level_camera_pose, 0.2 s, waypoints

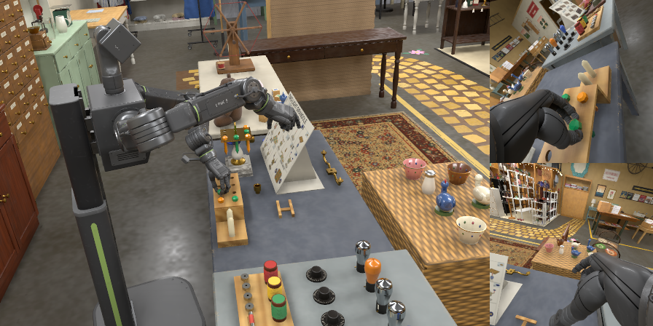R 80 563 1313, 5 87 48, 99 0 -11, 53, tips 12 -5 104, 12 84 105, 5 37 62, -8 34 55, -18 33 50. L -148 864 1461, 0 100 0, -77 0 64, 15, tips 13 -25 104, 20 -52 105, 5 -54 105, -8 -34 53, -18 -33 48. Base. Camera 961, -3 46 89, 100 7 0
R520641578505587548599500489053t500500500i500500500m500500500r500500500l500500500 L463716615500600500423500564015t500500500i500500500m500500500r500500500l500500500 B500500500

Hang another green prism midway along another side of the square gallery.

Ri499499500m500500499l500501499 L463710615500600500423500564000t501488497i499505499m500506498r500500498l501500498
